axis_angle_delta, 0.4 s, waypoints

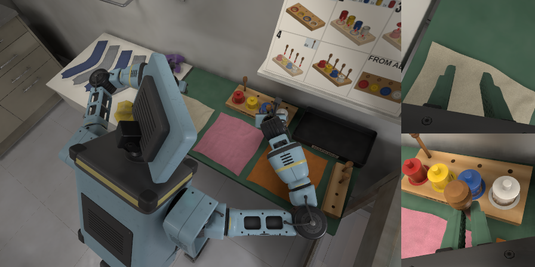R 599 -256 937, 66 34 -67, 45 -89 0, 9. L 565 184 898, 42 9 -90, 21 -98 0, 34. Base. Camera 22 -441 1813, 35 38 -85, 54 -83 -15

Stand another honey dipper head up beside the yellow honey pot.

right position: 12.5 9.6 -0.8; rotation: -0.01 0.03 1.00 7.4; gripper: 0.5
left position: 0.0 0.0 0.0
base: 0.0 0.0 0.0
